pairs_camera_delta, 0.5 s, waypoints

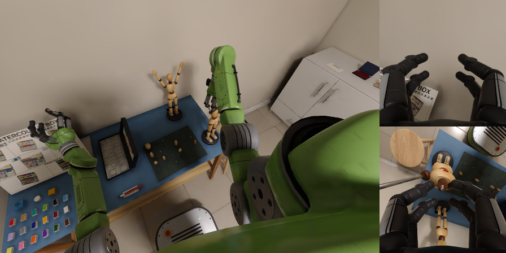R 121 -110 770, 0 56 83, -58 67 -46, 27, tips 18 -22 146, 18 22 147, -18 18 145, -18 -18 145. L -571 -31 606, -70 -70 15, 72 -68 15, 51, tips 19 34 147, 18 -34 146, -18 -34 147, -18 34 146. Base. Head -23 56. Camera 1627, 0 -56 -83

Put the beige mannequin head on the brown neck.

R: position x=+0 y=-25 z=-37 grip=+1 thumb thumb_x=+0 thumb_y=+0 thumb_z=+0 index index_x=+0 index_y=+0 index_z=+0 middle middle_x=+0 middle_y=+3 middle_z=+1 ring ring_x=+0 ring_y=-4 ring_z=+1 | L: position x=+0 y=+0 z=+0 grip=-1 thumb thumb_x=+0 thumb_y=+0 thumb_z=+0 index index_x=+0 index_y=+0 index_z=+0 middle middle_x=+0 middle_y=+0 middle_z=+0 ring ring_x=+0 ring_y=+0 ring_z=+0 | base forward=+0 left=+0 turn_left=+0.0
